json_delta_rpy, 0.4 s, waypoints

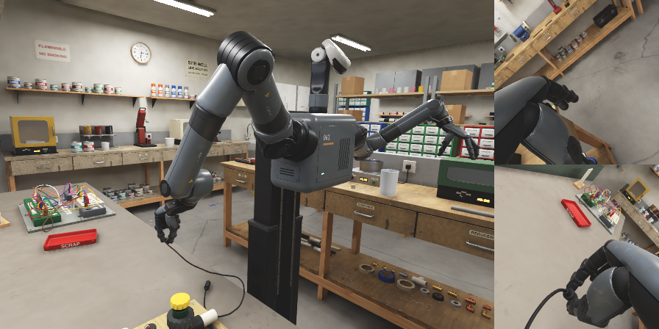R -146 -458 139, -9 4 -100, -98 -18 8, 0, tips 14 36 123, 25 59 125, 6 45 63, -13 42 57. L 332 636 358, 0 0 -100, -100 0 0, 96, tips 17 13 122, 29 -106 123, 6 -107 125, -18 -107 121. Base. Camera 594 -835 503, -72 68 -17, 68 73 2

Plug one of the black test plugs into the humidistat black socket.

{"right": {"position": {"x": -44.2, "y": -35.4, "z": 25.9}, "rotation": {"roll": -11.7, "pitch": -6.6, "yaw": -11.9}, "thumb": {"thumb_x": 4.6, "thumb_y": 16.8, "thumb_z": -5.8}, "index": {"index_x": -2.0, "index_y": -19.6, "index_z": -8.1}, "middle": {"middle_x": 0.0, "middle_y": 0.0, "middle_z": -0.1}, "ring": {"ring_x": 0.2, "ring_y": -0.8, "ring_z": 0.4}}, "left": {"position": {"x": 0.6, "y": -0.2, "z": 0.4}}, "base": {"forward": -0.1, "left": 0.0, "turn_left": 0.0}}
